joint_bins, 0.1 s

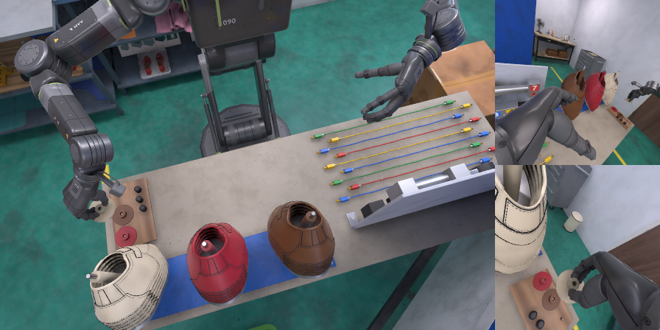R joints 42 73 -43 103 41 -90 82, 439 -510 204, -4 -1 -100, 51 -86 -1, 17, tips 15 29 125, 24 63 126, 7 60 125, -10 43 56, -22 42 51. L joints 32 81 -26 116 130 -44 17, 391 216 378, -19 -83 -53, -96 26 -7, 96, tips 16 12 123, 21 -102 125, 3 -106 126, -13 -107 122, -27 -102 104. Torso joints 340. Base. Camera 745 -155 993, -37 8 -92, 26 97 -2

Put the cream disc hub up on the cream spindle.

144 119 131 118 129 122 109 6 128 128 128 128 128 128 128 128 128 128 128 128 128 128 128 128 128 128 128 128 128 128 255 128 128 128 128 128 128 128 128 128 128 128 128 128 128 128 128 128 128 128
